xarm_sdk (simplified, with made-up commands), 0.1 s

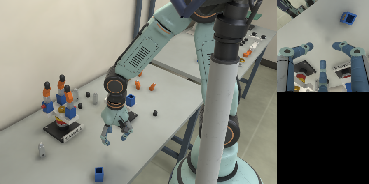R 282 117 920, 1 -3 -100, 86 52 -1, 53, tips 0 -34 147, 31 17 147, -30 18 147. Base. Camera -135 672 1609, 43 -70 -57, -81 -58 11
arm.set_servo_cartesian([281.7, 116.6, 919.8, -179.5, 1.5, 121.2])
arm.set_gripper_position(319)
arm.move_thumb(0.0, -34.4, 146.7)
arm.move_index(30.5, 17.2, 146.9)
arm.move_middle(-29.8, 17.6, 146.7)
base.move(0.0, 0.0, 0.0)

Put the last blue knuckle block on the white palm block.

arm.set_servo_cartesian([263.8, 165.7, 900.7, -180.0, 0.6, 130.2])
arm.set_gripper_position(317)
arm.move_thumb(0.0, -34.3, 146.7)
arm.move_index(30.7, 17.5, 146.9)
arm.move_middle(-29.6, 17.6, 146.8)
base.move(0.0, -0.2, 0.0)
